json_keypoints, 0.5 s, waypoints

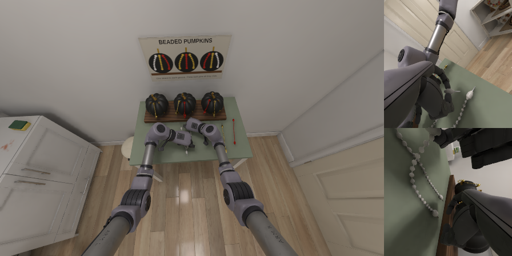R 681 4 853, 68 3 -73, 12 98 15, 11, tips 16 28 109, 23 65 110, 5 43 74, -11 40 66, -27 38 59. L 523 20 867, 13 -27 -95, 18 95 -25, 1, tips 15 -34 108, 22 -56 109, 5 -45 63, -12 -43 56, -28 -40 51. Base. Head 0 60. Camera 227 0 1592, 50 0 -87, 0 -100 0
{"right": {"points": [599.3, 0.2, 940.3, 679.4, -11.4, 850.3, 683.1, 18.9, 855.0], "thumb": [15.6, 28.2, 108.6], "index": [22.5, 64.9, 109.8], "middle": [5.0, 43.4, 73.9], "ring": [-11.3, 40.0, 66.0], "little": [-27.1, 37.7, 59.5]}, "left": {"points": [508.4, 52.7, 982.0, 525.4, 30.6, 864.8, 521.5, 10.2, 870.1], "thumb": [15.0, -34.0, 107.8], "index": [21.7, -55.8, 108.5], "middle": [5.0, -45.1, 62.6], "ring": [-11.8, -43.2, 55.5], "little": [-27.7, -39.9, 50.8]}, "base": [0.0, 0.0, 0.000], "head": [0.002, 1.046]}

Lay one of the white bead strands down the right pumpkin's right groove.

{"right": {"points": [585.2, 10.6, 925.9, 664.4, -1.1, 835.1, 668.2, 29.4, 839.8], "thumb": [15.7, 28.3, 108.6], "index": [22.8, 64.6, 110.5], "middle": [5.0, 42.9, 73.8], "ring": [-11.5, 40.2, 65.7], "little": [-27.3, 37.6, 59.6]}, "left": {"points": [487.8, 74.1, 972.9, 527.8, 37.1, 865.5, 520.4, 19.2, 870.7], "thumb": [17.4, -39.7, 105.5], "index": [20.6, -51.4, 106.3], "middle": [5.0, -45.5, 62.3], "ring": [-11.6, -43.3, 55.5], "little": [-27.3, -39.1, 51.6]}}
